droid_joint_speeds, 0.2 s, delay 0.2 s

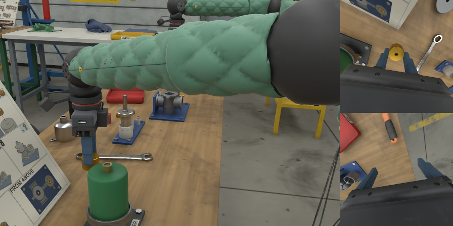R joints 98 56 -95 95 -85 91 -140, 821 -377 163, 0 0 -100, 0 -100 0, 110. L joints 113 62 -122 98 99 -77 52, 780 471 83, 0 0 -100, 34 -94 0, 39. Torso joints 564. Camera 398 1098 467, 27 -89 -36, -95 -30 2

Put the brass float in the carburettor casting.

[0.01, 0.00, 0.00, 0.00, 0.00, 0.00, 0.00, 0.00, 0.03, -0.29, 0.10, 0.17, 0.07, -0.03, 0.12, 0.73, -0.004]
